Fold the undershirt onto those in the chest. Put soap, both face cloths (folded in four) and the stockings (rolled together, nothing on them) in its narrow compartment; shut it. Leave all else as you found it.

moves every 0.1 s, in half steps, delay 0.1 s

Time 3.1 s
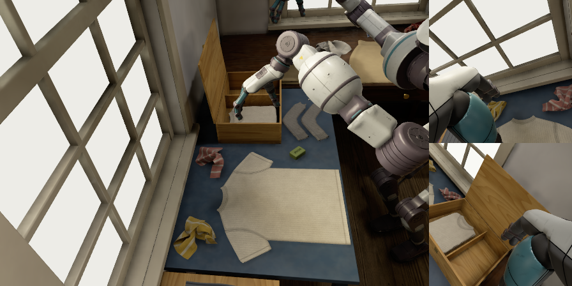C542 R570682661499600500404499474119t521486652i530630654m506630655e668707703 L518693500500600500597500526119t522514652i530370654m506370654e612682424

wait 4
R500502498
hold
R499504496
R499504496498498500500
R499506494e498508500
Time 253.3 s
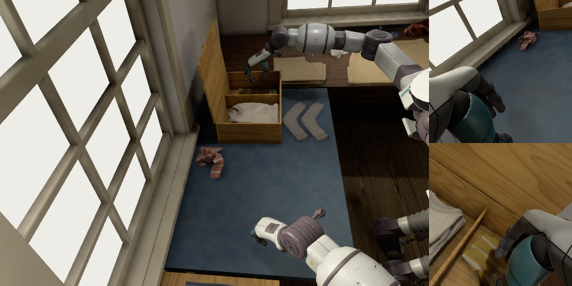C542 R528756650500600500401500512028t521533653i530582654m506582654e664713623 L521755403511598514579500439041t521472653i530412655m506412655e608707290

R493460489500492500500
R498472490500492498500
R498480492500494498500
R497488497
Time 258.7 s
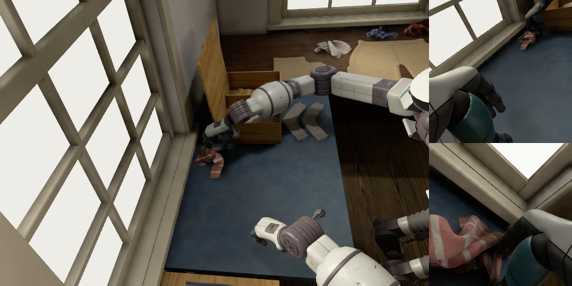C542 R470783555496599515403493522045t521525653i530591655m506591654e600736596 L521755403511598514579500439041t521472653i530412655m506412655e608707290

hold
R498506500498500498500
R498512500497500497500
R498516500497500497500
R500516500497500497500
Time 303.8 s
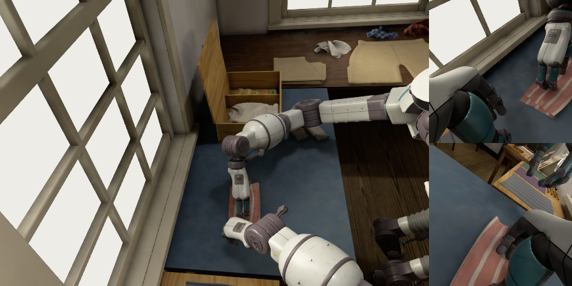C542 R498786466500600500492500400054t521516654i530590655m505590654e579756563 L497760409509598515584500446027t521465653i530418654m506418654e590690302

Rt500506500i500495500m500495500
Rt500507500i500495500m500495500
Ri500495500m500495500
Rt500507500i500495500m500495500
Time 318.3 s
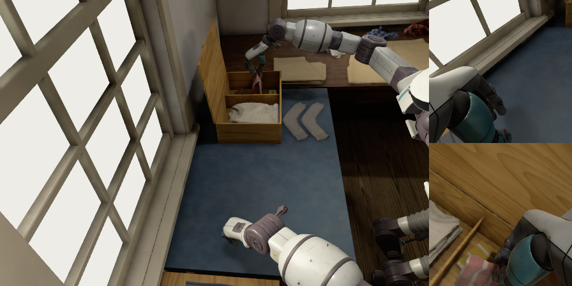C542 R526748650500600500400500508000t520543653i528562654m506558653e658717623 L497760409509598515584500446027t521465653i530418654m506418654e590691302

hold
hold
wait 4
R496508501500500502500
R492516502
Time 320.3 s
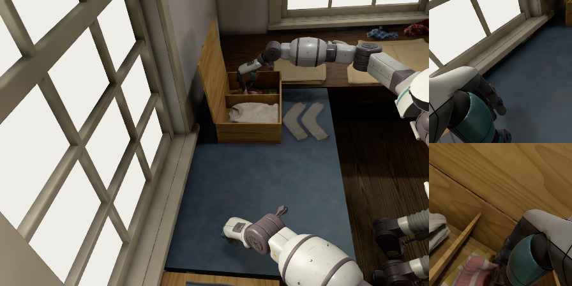C542 R508772653478598503403478513000t520543653i528562654m506558653e655727621 L497760409509598515584500446027t521465653i530418654m506418654e590691302

R476530503500500510500
R480526502502500510500
R486522503502500508500
R492516500501500506500
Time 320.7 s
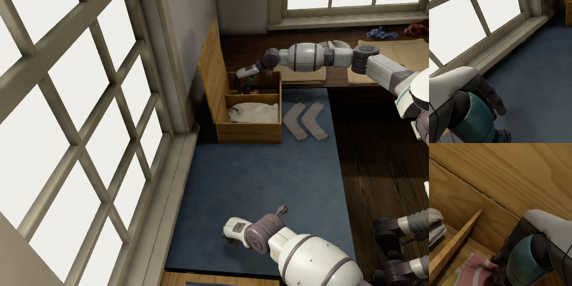C542 R504777654473596504405472513000t520543653i528562654m506558653e653728621 L497760409509598515584500446027t521465653i530418654m506418654e590690302

R496508501
hold
hold
hold
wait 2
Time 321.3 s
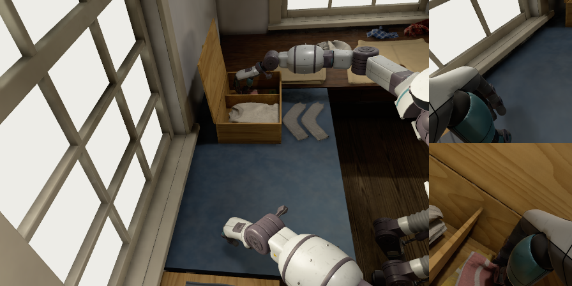C542 R503778654471596504405471513000t520543653i528562654m506558653e653730620 L497760409509598515584500446027t521465653i530418654m506418654e590690302

R498488500500500502500
R496474499
R494454499501500506500
R492442500502500508500
R488430501500500510500
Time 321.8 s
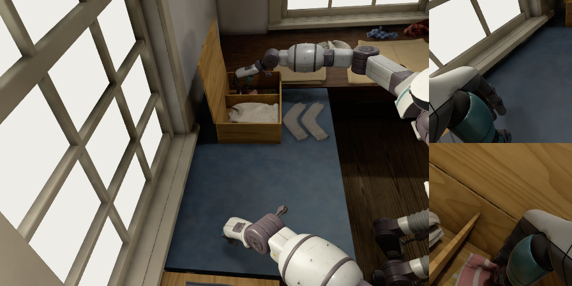C542 R502774654469595504406469513000t520543653i528562654m506558653e653729620 L497760409509598515584500446027t521465653i530418654m506418654e590690302

R485424499500500510500
R484424500501498512500
R482426500501496514500
R480436500502496516500
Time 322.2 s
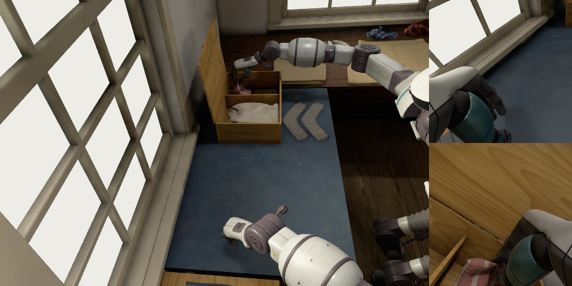C542 R500759654462593505408462512000t520543653i528562654m506558653e653727621 L497760409509598515584500446027t521465653i530418654m506418654e590690302

R482450500502496516500e498494500
R484464502501498514500e500496500
R488474503501498512500e500498500
R492486502
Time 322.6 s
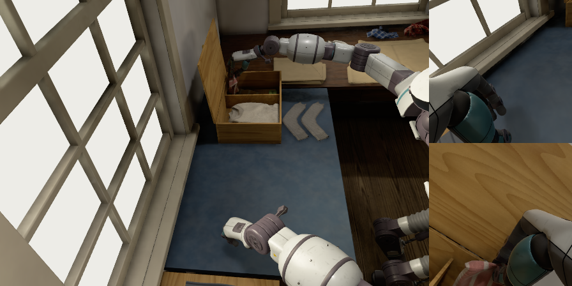C542 R495747654452588505413452509000t520543653i528562654m506558653e652726621 L497760409509598515584500446027t521465653i530418654m506418654e590690302

hold
hold
hold
hold
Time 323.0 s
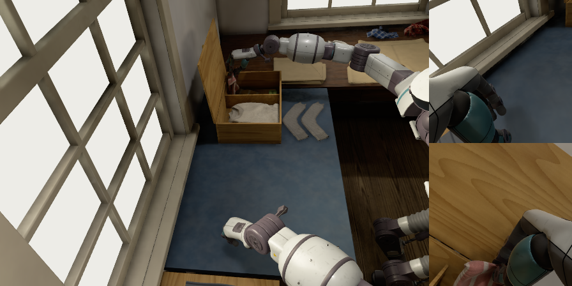C542 R495746654450587505414450509000t520543653i528562654m506558653e652726621 L497760409509598515584500446027t521465653i530418654m506418654e590690302

hold
hold
hold
hold
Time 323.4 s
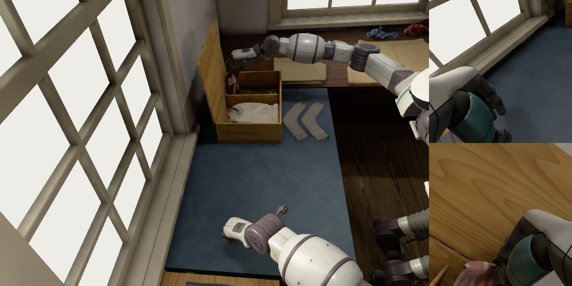C542 R495746654450587505414450509000t520543653i528562654m506558653e652726621 L497760409509598515584500446027t521465653i530418654m506418654e590690302

hold
R498508500500500502500
R496520501501500506500
R496534501
R498542502
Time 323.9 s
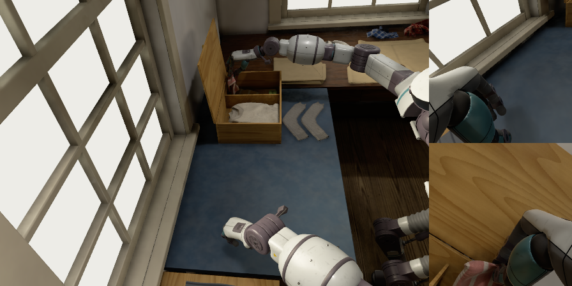C542 R494748654448585505415448508000t520543653i528562654m506558653e653727621 L497760409509598515584500446027t521465653i530418654m506418654e590690302

R506546501499500496500
R516546498500500490500
R526536496499500486500
R532526495498500482500
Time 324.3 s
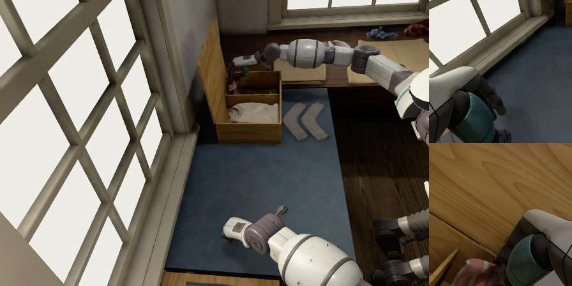C542 R496757654452587505413451508000t520543653i528562654m506558653e653728621 L497760409509598515584500446027t521465653i530418654m506418654e590690302

R536518496498500480500
R538514498497500478500
R540514495497500478500
R540516495499500478500
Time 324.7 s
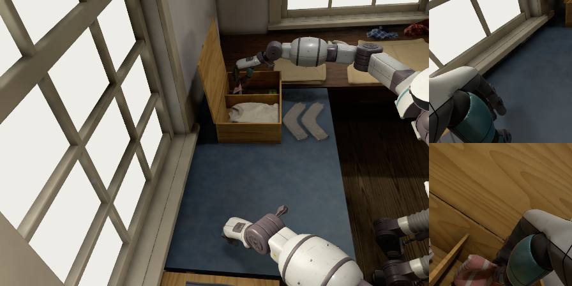C542 R504761653464593503407464509000t520543653i528562654m506558653e656726621 L497760409509598515584500446027t521465653i530418654m506418654e590690302

R540520495499500478500
R538524496497500478500
R536530496498500480500
R534534497498500480500
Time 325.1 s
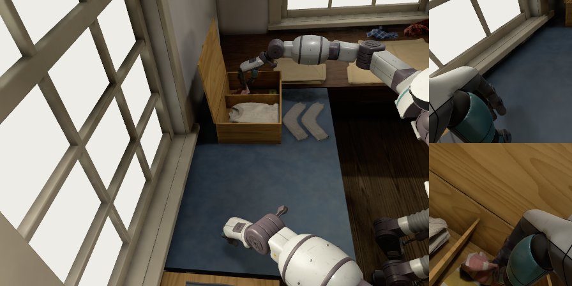C542 R513767652479598502403479510000t520543653i528562654m506558653e659724622 L497760409509598515584500446027t521465653i530418654m506418654e590690302

R532536497498500480500
R528536498498500482500
R522534497499500486500
R518530498500500490500
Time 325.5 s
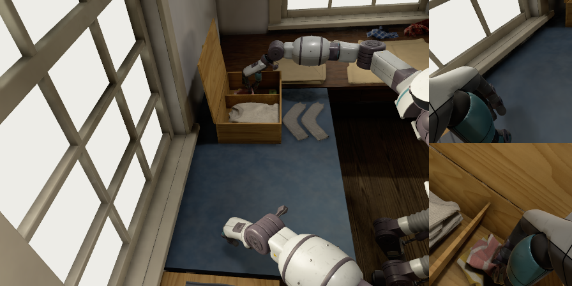C542 R519773652490600501401490510000t520543653i528562654m506558654e660724622 L497760409509598515584500446027t521465653i530418654m506418654e590690302

R514522499499500494500
R510514500499500496500
R506508499e500494502
Re498492502
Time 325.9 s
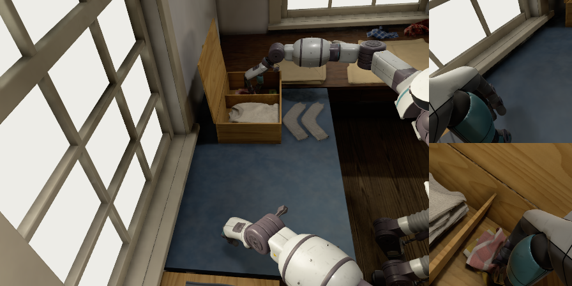C542 R521778651494600500401494510000t520543653i528562654m506558654e660724622 L497760409509598515584500446027t521465653i530418654m506418654e590690302

hold
hold
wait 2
R502502500t504524491i501485493m500497497
R504502499t503511496i502499499m500507500
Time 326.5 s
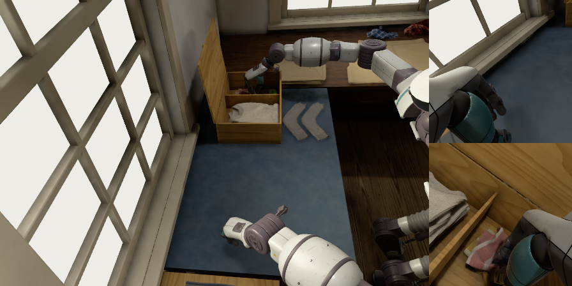C542 R522778651494600500401494510000t520543653i528562654m506558654e660723622 L497760409509598515584500446027t521465653i530418654m506418654e590691302

R506504501t502497499i501514500m500514500
R506502499t501490501i500517501m500520502
R506502499t500486502i499518501m500518501
R504500499t500491502i500511500m500511501
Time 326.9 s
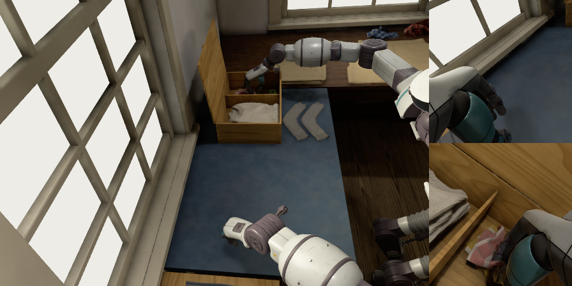C542 R523779651494600500401494510008t522543652i530572655m506571654e661723622 L497760409509598515584500446027t521465653i530418654m506418654e590691302

R506500501t500497500i500503499m500504500
R506500501
R506500501
R506500499
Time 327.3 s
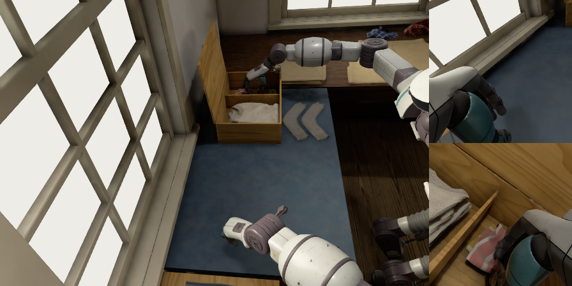C542 R524779651494600501401494510026t522535653i530581655m506582654e663722623 L497760409509598515584500446027t521465653i530418654m506418654e590691302

hold
hold
hold
R506498499
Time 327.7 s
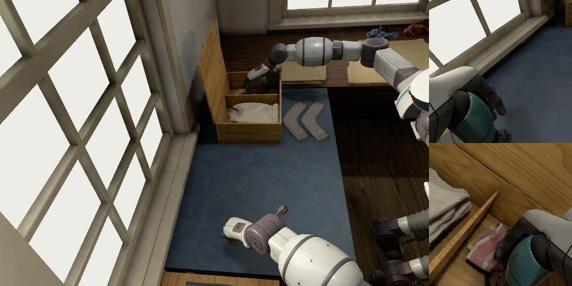C542 R524778651494600501401494510026t522535653i530581655m506582654e663722623 L497760409509598515584500446027t521465653i530418654m506418654e590691302

R514494499
R520484498
R518474498
R512464499
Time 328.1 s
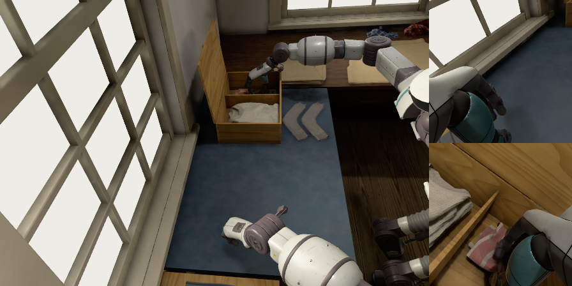C542 R527777650494600501401494510026t522535653i530581655m506582654e666720623 L497760409509598515584500446027t521465653i530418654m506418654e590691302

R506456499
R500454502
R499454506
R496460509
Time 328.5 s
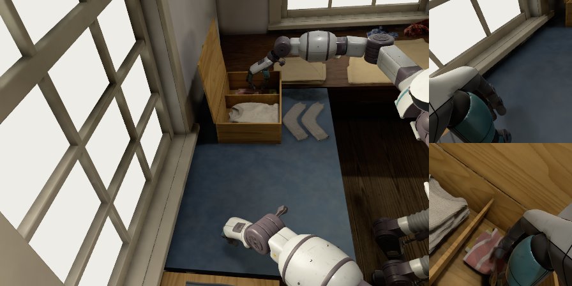C542 R528768651494600501401494510026t522535653i530581655m506582654e668718623 L497760409509598515584500446027t521465653i530418654m506418654e590691302

R495466507
R495478507
R497484505
R498490502
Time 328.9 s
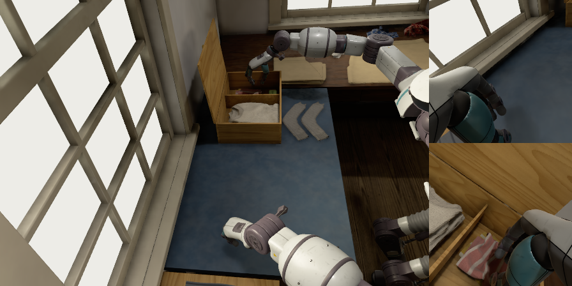C542 R528762652494600500401494510026t522535653i530581655m506582654e666718623 L497760409509598515584500446027t521465653i530418654m506418654e590691302

hold
hold
hold
R488504503
R478506503500502498500
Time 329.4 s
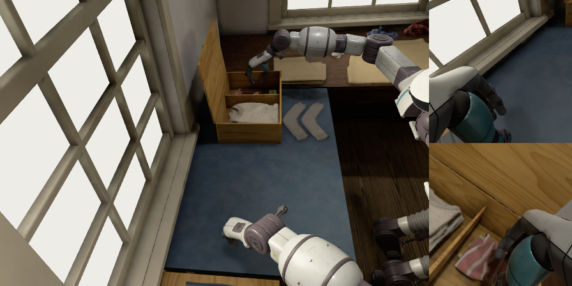C542 R528761652494600501401494510026t522535653i530581655m506582654e666718623 L497760409509598515584500446027t521465653i530418654m506418654e590691302

R464512504500504498500
R454518504502504498500
R446526504502504498500
R443532502
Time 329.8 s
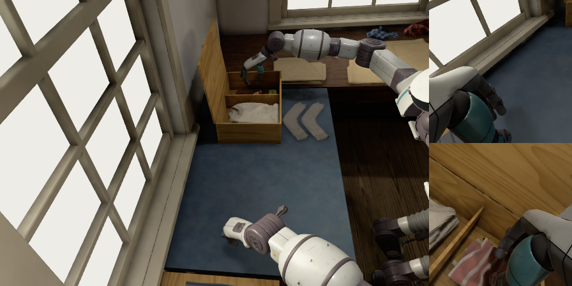C542 R520764653496600500401496512026t522535653i530581655m506582654e658722622 L497760409509599514584500446027t521465653i530418654m506418654e590691302

R448540503500502498500e442520486
R453548502e448522485
R461546500502500498500e456522485
R470546496e466524487
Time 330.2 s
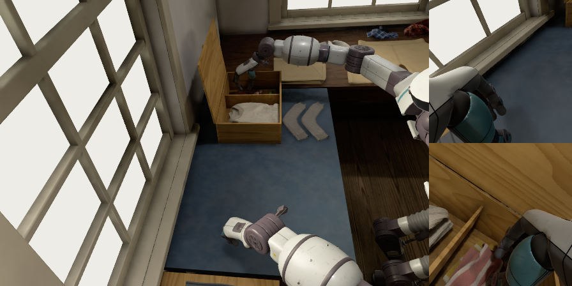C542 R510772654497600500401497513026t522535653i530581655m506582654e646727620 L497760409509599514584500446027t521465653i530418654m506418654e590690302

R482536492502500498500e480514492
R489522486
R495508485
R496502482
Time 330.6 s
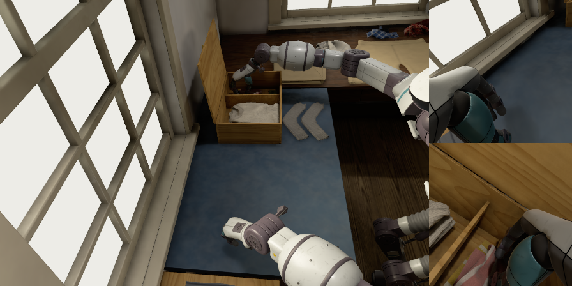C542 R506778652499600500401499513026t522535653i530581655m506582654e641730618 L497760409509598515584500446027t521465653i530418654m506418654e590690302

R498500480
R497500476
R496500474
R497500476
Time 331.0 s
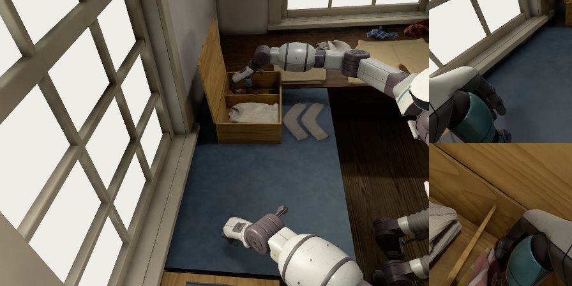C542 R505778647499600500401499513026t522535653i530581655m506582654e642730618 L497760409509598515584500446027t521465653i530418654m506418654e590690302

R498500480
R499496486
R502484491
R507468496
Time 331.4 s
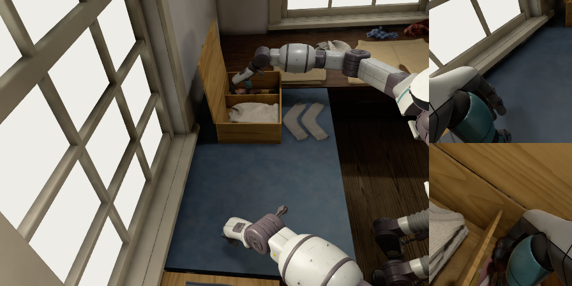C542 R505778644499600500401499513026t522535653i530581655m506582654e642730618 L497760409509598515584500446027t521465653i530418654m506418654e590690302

R515446501
R521430502500500502500
R531418503
R541416507500500502500
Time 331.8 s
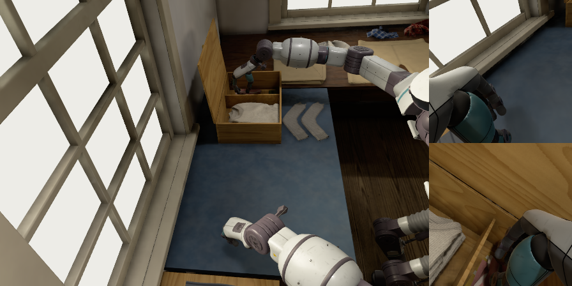C542 R508767644498600501401498513026t522535653i530581655m506582654e645727619 L497760409509598515584500446027t521465653i530418654m506418654e590690302

R543424511e542462513
R539440512e537468510
R531458512498500500500
R522472507
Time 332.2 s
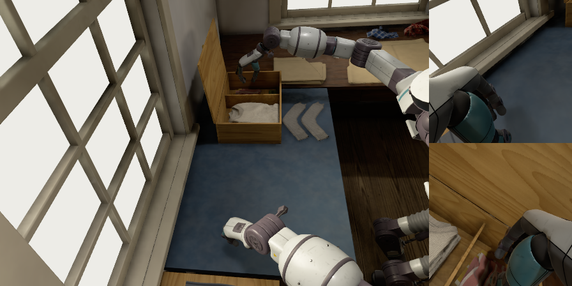C542 R517752646497600501401497513026t522535653i530581655m506582654e653721622 L497760409509598515584500446027t521465653i530418654m506418654e590691302

R513488505
hold
R500500500
hold
hold
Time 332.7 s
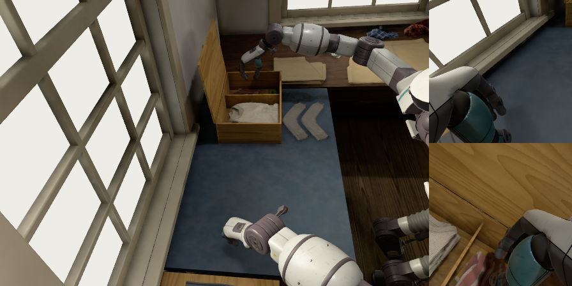C542 R519750647497600500401497513026t522535653i530581655m506582654e656719622 L497760409509598515584500446027t521465653i530418654m506418654e590691302

hold
R500500498
B500499500
R497500497 B499498500
R497500497
R497500497 B499497500
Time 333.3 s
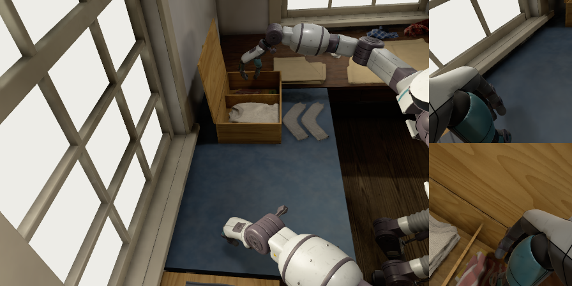C542 R519750647497600500401497513026t522535653i530581655m506582654e656719622 L497760409509598515584500446027t521465653i530418654m506418654e590691302

R499500494 B499497500
R496500493 B499496500
R496502493 B498496500
R496498491 B498496500
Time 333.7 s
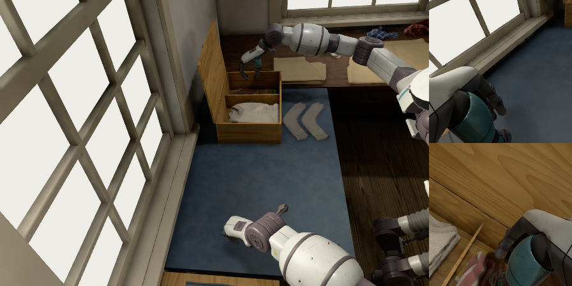C542 R519750647497600500401497513026t522535653i530581655m506582654e656719623 L497760410509598515584500446027t521465653i530418654m506418654e591691303

R496500491 B498495500
R496498491 B498495500
R493500489 B498494500
R493502489 B498494500
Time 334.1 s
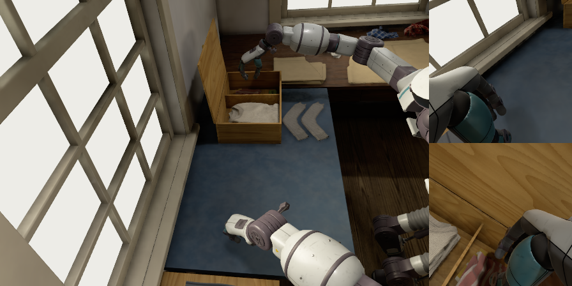C542 R519750647497600501401497513026t522535653i530581655m506582654e656720625 L499760412509598515584500446027t521465653i530418654m506418654e592691305

R493500487 B498493500
R493500487 B497493500
R493500485 B497492500
R493500485 B497492500
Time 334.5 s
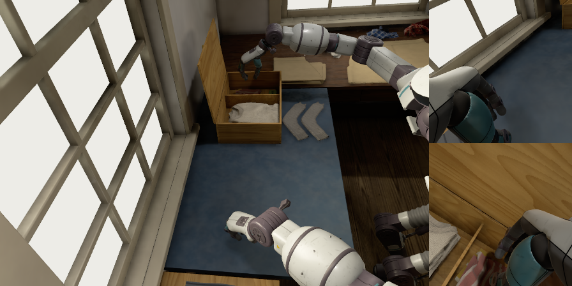C542 R519750647497600500401497513026t522535653i530581655m506582654e656720627 L500760414509598515584500446027t521465653i530418654m506418654e593691307

R492500483 B497491500
R490502482 B496491500
R490500482 B496491500
R490500482 B496490500
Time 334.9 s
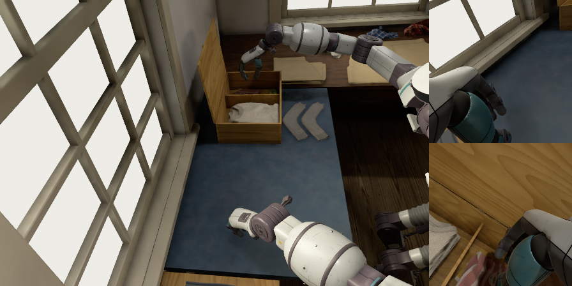C542 R519750647497600501401497513026t522535653i530581655m506582654e657721630 L501760418509598515584500446027t521465653i530418654m506418654e595691311

R489498480 B496490500
R489500480 B496489500
R489500480 B496489500
R489500478 B496488500
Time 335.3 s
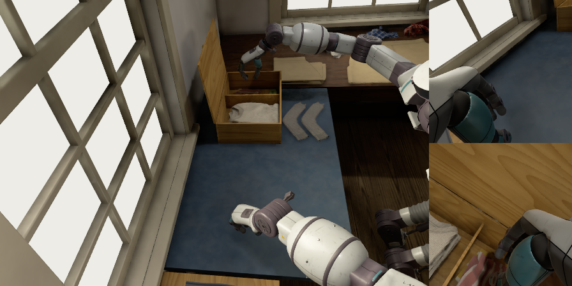C542 R519750647497600500401497513026t522535653i530581655m506582654e657721634 L504760421509598515584500446027t521465653i530418654m506418654e597691314

R487500476 B496488500
R487500476 B495488500
R487500476 B495488500
R489500476 B495487500
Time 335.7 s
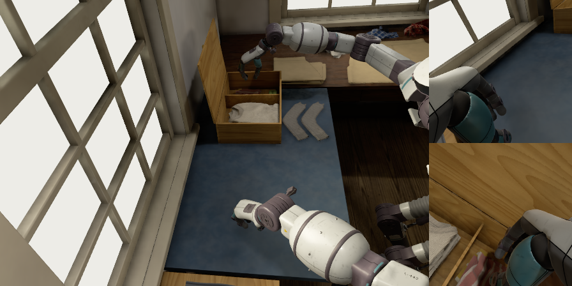C542 R519750647497600500401497514026t522535653i530581655m506582654e657722638 L506760426509598515584500446027t521465653i530418654m506418654e599691319

R489500476 B495486500
R486502474 B495486500
R486502474 B495486500
R486500472 B495486500
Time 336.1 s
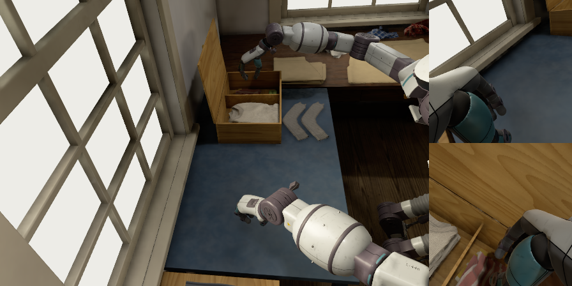C542 R519750647497600501401497514026t522535653i530581655m506582654e658723642 L509760431509598515584500446027t521465653i530418654m506418654e602691324

R485498470 B494485500
R485500470e487496497 B494485500
R486500472e487496497 B494485500
R486500472 B494485500
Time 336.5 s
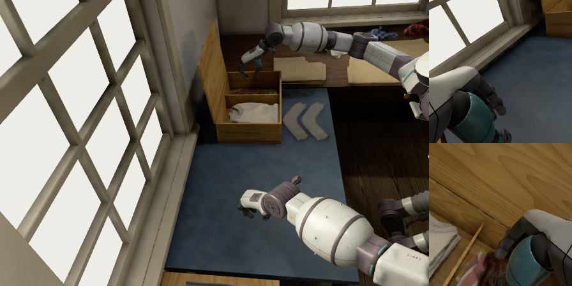C542 R519750646497600501401497514026t522535653i530581655m506582654e658724647 L512760436509598515584500446027t521465653i530418654m506418654e605691329

R483500469 B494484500
R483500469 B494484500
R483500471 B494484500
R485502470 B494484500
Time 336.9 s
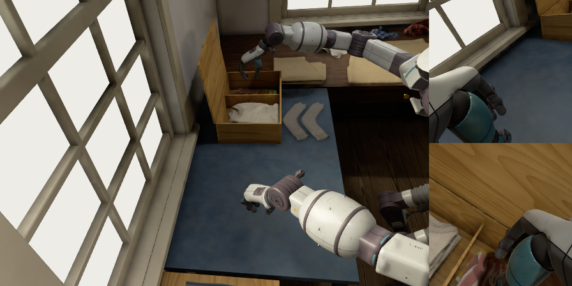C542 R519750646497600501401496513026t522535653i530581655m506582654e657724652 L515760442509598515584500446027t521465653i530418654m506418654e608690335

R484500467 B494483500
R482500467 B494483500
R483500469 B494483500
R482502467 B493483500
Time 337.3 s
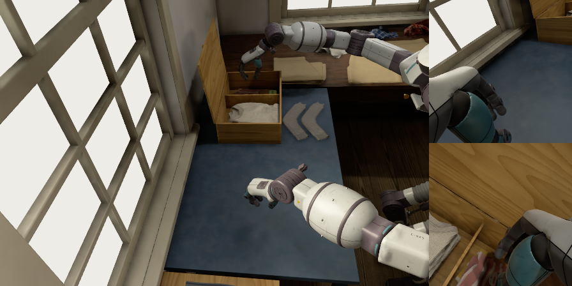C542 R519750647497600501401497514026t522535653i530581655m506582654e657726657 L518760448509598515584500446027t521465653i530418654m506418654e612690342

R482500467 B493483500
R484500467 B493482500
R484500467 B494482500
R482502465 B494482500
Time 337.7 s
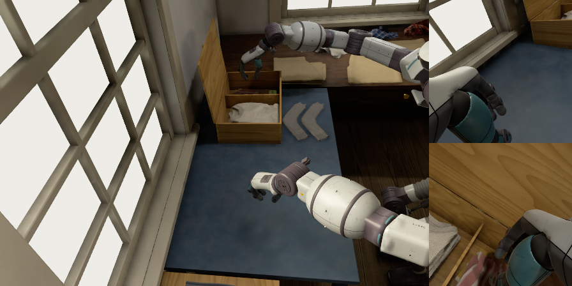C542 R519750647497600501401496514026t522535653i530581655m506582654e656727661 L522760455509598515584500446027t521465653i530418654m506418654e615690348

R480500467 B493483500
R480500465 B493482499
R484498465 B493482500
R484500467e477498491 B493482500
